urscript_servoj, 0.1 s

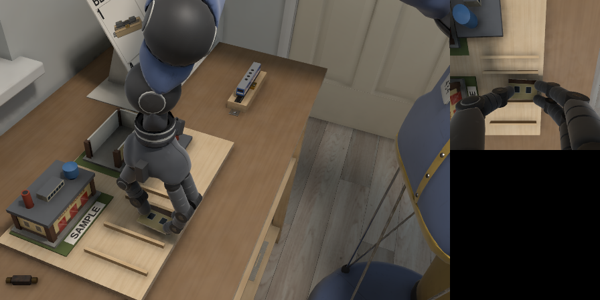R joints 117 4 -110 102 -67 22 29, 669 164 53, 1 0 -100, -93 38 -1, 36, tips 0 -32 177, 15 27 178, -15 27 178. Torso joints 499. Camera 562 670 667, 0 -74 -67, -100 -6 6
servoj([2.0415, 0.0709, -1.9264, 1.7741, -1.1669, 0.3870, 0.5143])
rq_move(194)
set_thumb([0.000, -0.032, 0.177])
set_index([0.015, 0.027, 0.178])
set_middle([-0.015, 0.027, 0.178])
set_torso([0.499])

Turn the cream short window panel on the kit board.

servoj([2.0488, 0.0718, -1.9211, 1.7721, -1.1733, 0.3968, 0.5118])
rq_move(218)
set_thumb([0.000, -0.023, 0.174])
set_index([0.015, 0.021, 0.176])
set_middle([-0.015, 0.022, 0.177])
